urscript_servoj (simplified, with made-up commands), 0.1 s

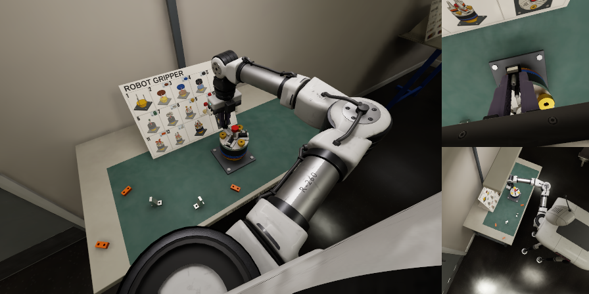R joints 74 102 -94 97 101 -85 12, 719 -224 990, 0 0 -100, 18 -98 0, 13. Torso joints 684. Base. Head -21 51. Camera 241 -27 1470, 59 -22 -78, -36 -93 0
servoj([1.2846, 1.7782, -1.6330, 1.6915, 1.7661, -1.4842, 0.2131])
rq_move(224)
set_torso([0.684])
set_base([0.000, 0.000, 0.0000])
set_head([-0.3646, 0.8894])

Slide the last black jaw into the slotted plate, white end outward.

servoj([1.2933, 1.7715, -1.6318, 1.6970, 1.7661, -1.4795, 0.2098])
rq_move(254)
set_base([0.000, 0.000, 0.0001])
